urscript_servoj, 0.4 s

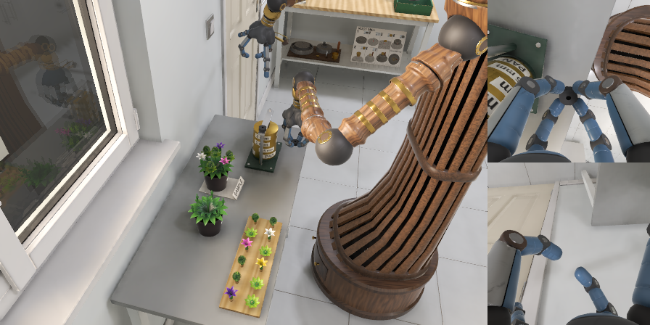R joints 72 76 -98 116 55 -79 17, 677 -399 279, 35 -9 -93, 82 52 26, 36, tips 0 -28 163, 146 0 157, 0 28 162, -146 0 158. L joints 30 52 -106 111 48 -91 133, 468 -32 86, 1 -1 -100, -67 -74 0, 27, tips 0 23 178, 23 0 178, 0 -24 178, -23 0 177. Torso joints 458. Camera 617 1286 1098, 4 -75 -66, -100 -6 2
servoj([1.2487, 1.3220, -1.7035, 2.0221, 0.9660, -1.3771, 0.2936]) # right
rq_move(209) # right
set_thumb([0.000, -0.028, 0.163]) # right
set_index([0.146, 0.000, 0.157]) # right
set_middle([0.000, 0.028, 0.162]) # right
set_ring([-0.146, 0.000, 0.158]) # right
servoj([0.5307, 0.9000, -1.8443, 1.9299, 0.8453, -1.5828, 2.3260]) # left
rq_move(220) # left
set_thumb([0.000, 0.023, 0.178]) # left
set_index([0.023, 0.000, 0.178]) # left
set_middle([0.000, -0.024, 0.178]) # left
set_ring([-0.023, 0.000, 0.177]) # left
set_torso([0.458])

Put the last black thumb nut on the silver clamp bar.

set_middle([0.000, 0.027, 0.162]) # right
servoj([0.4532, 0.9825, -1.6717, 1.9886, 0.9855, -1.7159, 2.3590]) # left
rq_move(240) # left
set_thumb([0.000, 0.012, 0.172]) # left
set_index([0.008, 0.001, 0.170]) # left
set_middle([0.001, -0.009, 0.170]) # left
set_ring([-0.008, -0.001, 0.169]) # left
